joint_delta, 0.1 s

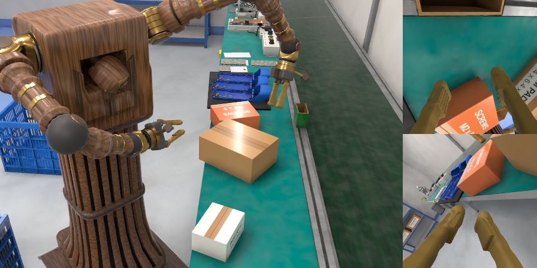R joints 78 0 48 109 -72 33 -156, 204 205 67, -16 98 -15, 46 -6 -88, 16. L joints 129 41 -48 87 44 -62 -31, 305 574 82, 16 -42 -89, 85 -40 34, 56. Torso joints 347. Camera 1164 -498 772, -65 55 -52, 64 77 1

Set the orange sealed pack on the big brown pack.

R461454514446527498524500 L517524502592518583432500
